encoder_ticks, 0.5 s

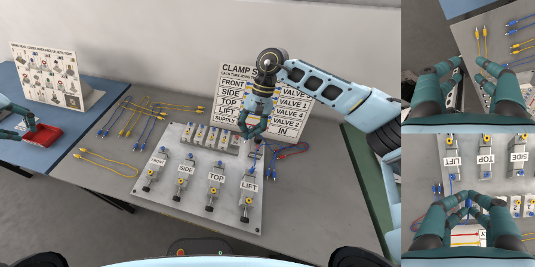R joints 82 41 -79 89 -78 103 160, 456 -168 198, -31 12 -94, 34 94 0, 0, tips 19 -5 130, 19 5 130, -19 9 131, -19 -7 131. L joints 99 76 -93 67 -84 102 -43, 442 547 234, -8 -12 -99, 83 -57 0, 25, tips 19 20 131, 19 -20 131, -19 -20 131, -19 20 131. Torso joints 756. Base. Head -1 52. Camera 129 0 610, 62 -1 -79, -1 -100 0
2982,2517,1151,3059,1163,3216,3865,0,19,-5,130,19,5,130,-19,9,131,-19,-7,131,3180,2914,993,2809,1088,3209,1562,25,19,20,131,19,-20,131,-19,-20,131,-19,20,131,756,0,0,2048,2038,2638

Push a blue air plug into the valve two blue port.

3028,2367,1115,3031,990,3140,3724,0,19,5,124,19,-13,120,-19,-12,120,-19,12,121,3180,2915,993,2810,1088,3210,1562,25,19,20,131,19,-20,132,-19,-20,132,-19,21,132,756,0,0,2048,2038,2638
